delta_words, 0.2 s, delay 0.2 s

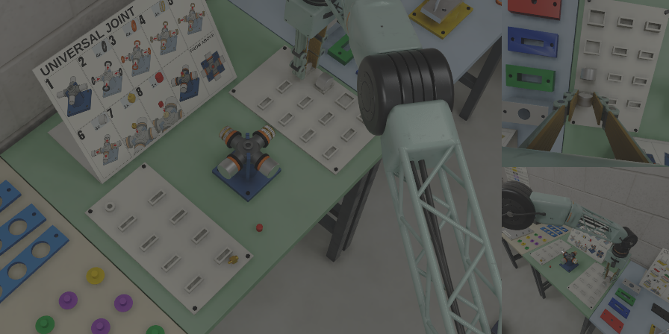R 176 1318 1083, 0 100 0, -68 0 -74, 38. Base. Camera 1359, 3 86 51, 100 -3 0

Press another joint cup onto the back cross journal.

R left 1 up 7 cw 1 close 11 B500500500
